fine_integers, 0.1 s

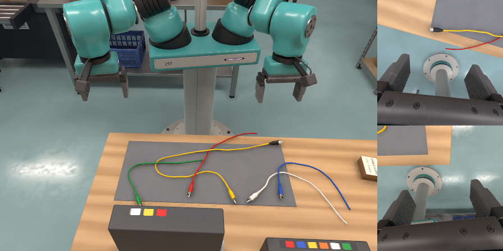R 564 -348 978, 0 0 -100, 0 -100 0, 94. L 612 111 959, 16 -1 -99, -7 -100 0, 94. Camera 1145 -199 1425, -69 8 -72, 12 99 0
56354,-34767,97796,31414,3,9,9400,61213,11125,95907,31239,-1108,2459,9400

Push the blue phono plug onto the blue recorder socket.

56374,-34776,97792,31420,5,4,9400,66759,10153,93763,30706,-2164,4860,9400
